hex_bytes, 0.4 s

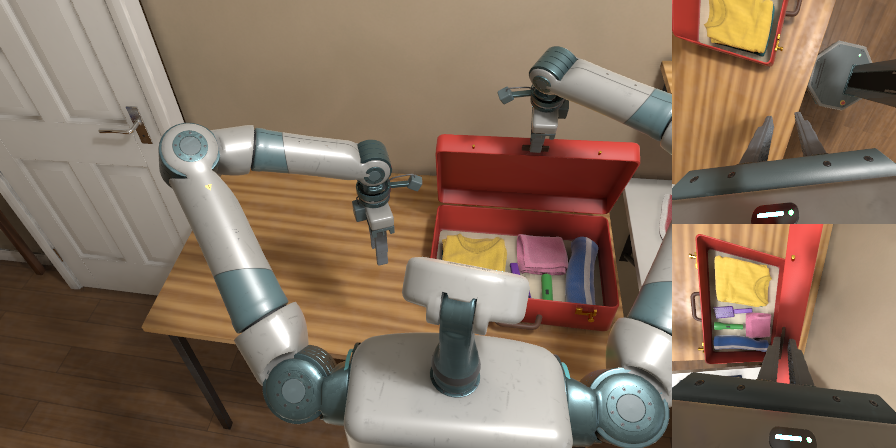R 366 864 1043, 8 94 33, 21 -34 92, 15. L -13 969 840, 0 100 0, 20 0 -98, 40. Base. Camera 2050, -8 72 69, 99 11 0

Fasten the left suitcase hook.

7FD75E80A79D8078029E8800800800800800800AF9800800800
